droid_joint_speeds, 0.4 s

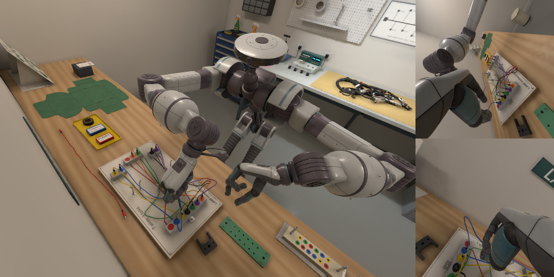R joints 126 13 -82 94 -125 92 -101, 782 162 181, 5 -1 -100, 100 -1 5, 0, tips 24 50 134, 28 65 135, 9 56 78. L joints 109 82 -62 120 115 -50 -68, 659 312 225, 60 -10 -79, 0 99 -13, 10, tips 21 -36 153, 23 -79 155, 9 -54 93. Torso joints 354. Base. Camera 1007 428 777, -59 -45 -67, -67 73 11

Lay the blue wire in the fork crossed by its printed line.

[-0.05, 0.13, -0.03, 0.28, -0.03, 0.05, 0.14, 1.00, 0.000, 0.000, 0.000, 0.000, 0.000, 0.000, 0.000, 0.000, 0.000, 0.00, 0.00, 0.00, 0.00, 0.00, 0.00, 0.00, 0.92, 0.000, 0.000, 0.000, 0.000, 0.000, 0.000, 0.000, 0.000, 0.000, 0.000, 0.000, 0.000, 0.000]
